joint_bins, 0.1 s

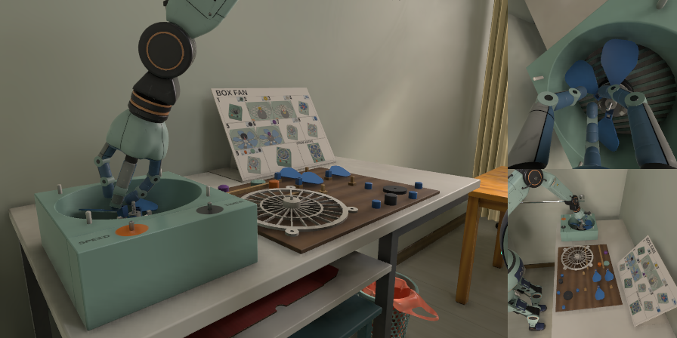R joints -39 48 86 -20 16 -156, 525 427 89, 37 24 -90, -76 -48 -44, 22, tips 0 -18 146, 17 10 147, -17 9 147. Torso joints 305. Base. Camera -43 606 255, 75 -62 -22, -64 -77 -2

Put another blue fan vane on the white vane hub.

126 129 126 126 130 132 39 128 128 128 128 128 128 128 128 128 128 128 128 128
